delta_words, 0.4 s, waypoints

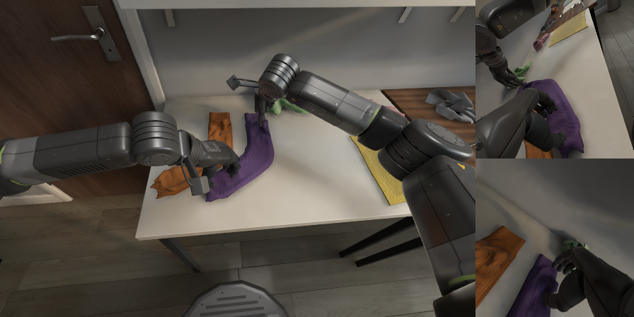R 79 418 508, 0 100 0, 0 0 100, 52, tips 15 13 124, 21 80 125, 4 80 125, -13 81 122, -28 83 109. L -35 425 265, 0 100 0, -81 0 -59, 44, tips 15 -18 124, 21 -77 125, 4 -78 125, -12 -75 122, -27 -78 109. Base. Head -5 42. Camera 467, 1 79 61, 100 -2 0

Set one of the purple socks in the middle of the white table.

R right 73 up 26 near 31 tipaway 3 open 1t500500500i500501499m500501500r500500500l500500500 L left 16 up 6 near 12 tipaway 0 close 3t500499500i500501500m500503500r500500500l500500500 B500500500
